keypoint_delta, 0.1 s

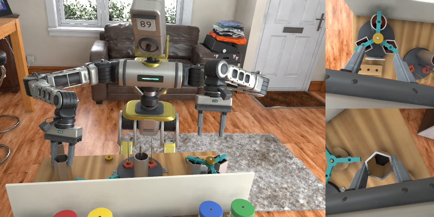R -307 585 715, -6 94 -33, -99 0 16, 47. L 186 457 741, -1 94 -34, -100 -1 1, 60. Base. Camera 675, 3 45 89, 100 -6 0

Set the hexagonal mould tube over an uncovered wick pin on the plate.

R500487500491500503511500499
